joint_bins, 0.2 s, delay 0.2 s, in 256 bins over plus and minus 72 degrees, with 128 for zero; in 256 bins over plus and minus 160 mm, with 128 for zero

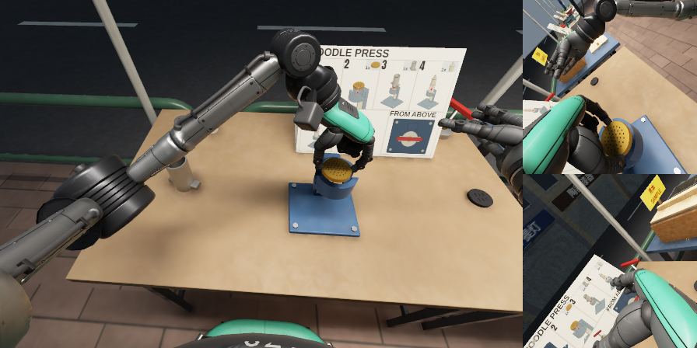R joints -10 13 27 136 27 -48 84, 481 -353 260, 85 51 -16, 50 -86 -9, 96, tips 15 -12 123, 21 106 124, 4 106 125, -13 107 122, -28 104 102. L joints 60 8 -52 96 70 -86 -21, 403 -123 197, -1 0 -100, 3 100 0, 33, tips 15 -14 124, 15 -79 125, 6 -45 63, -10 -43 56, -22 -42 51. Torso joints 292. Base. Head 3 47. Camera 113 4 521, 63 4 -78, 6 -100 0

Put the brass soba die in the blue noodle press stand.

128 128 128 128 128 128 128 255 128 128 128 128 128 128 128 128 128 128 128 128 128 128 128 128 127 128 127 128 128 128 47 130 128 128 128 128 128 128 128 128 128 128 128 128 128 128 128 128 128 128 128 128
